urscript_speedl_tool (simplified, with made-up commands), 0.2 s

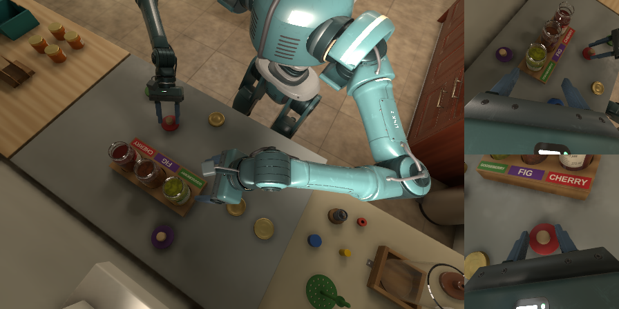R -208 672 421, -2 74 -67, -100 0 2, 52. L -47 510 148, -63 77 13, 20 0 98, 86. Base. Camera 1571, 4 92 39, 100 -4 0

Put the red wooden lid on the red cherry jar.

right: speedl(in_tool([-0.014, 0.002, 0.017, 0.00, 0.00, 0.00]), a=5)
right: rq_move(134)
left: speedl(in_tool([0.000, 0.000, 0.000, 0.00, 0.00, 0.00]), a=5)
left: rq_move(56)
set_base([0.000, 0.000, 0.00])
